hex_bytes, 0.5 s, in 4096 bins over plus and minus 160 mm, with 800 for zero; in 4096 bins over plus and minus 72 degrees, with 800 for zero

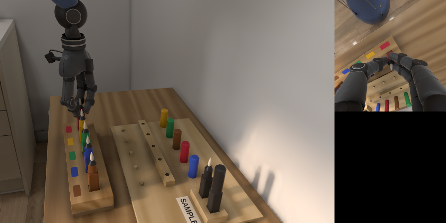R -229 406 744, 0 100 0, 28 0 96, 2, tips 0 -16 177, 15 5 174, -15 12 177. Camera 517, 3 47 88, 100 -6 0

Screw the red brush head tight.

8027FC800800800800F518007468448007EA7FA8008D684B
